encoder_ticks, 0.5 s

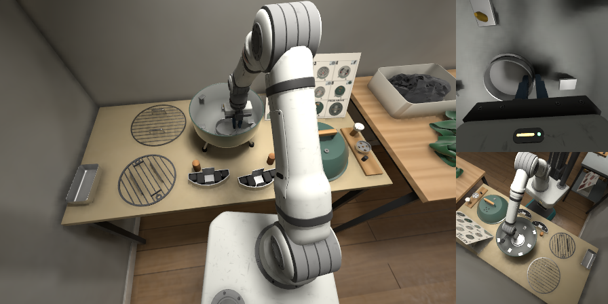R joints -16 41 103 0 37 5, 576 150 820, -2 0 -100, 19 -98 0, 14. Torso joints 472. Camera -6 154 1490, 54 3 -84, 6 -100 0
1864,2515,3216,2049,2473,2106,14,472

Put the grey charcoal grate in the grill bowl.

1864,2450,3207,2049,2546,2106,52,472
